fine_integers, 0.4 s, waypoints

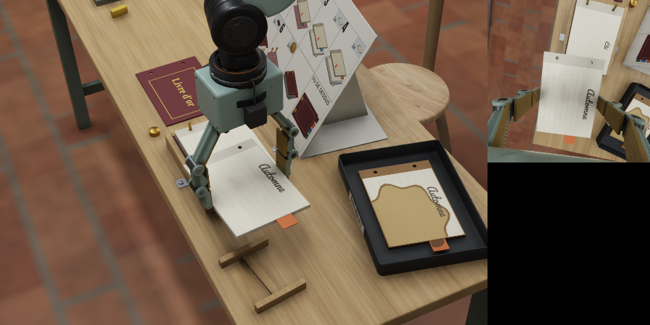R 868 -194 131, 1 1 -100, -100 -8 -1, 143. Camera 1245 753 1130, -27 -68 -68, -91 41 -5
86826,-19422,13093,-22944,21217,-34,14310

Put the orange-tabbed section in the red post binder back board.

84488,-31138,13600,-22458,21925,-63,13135
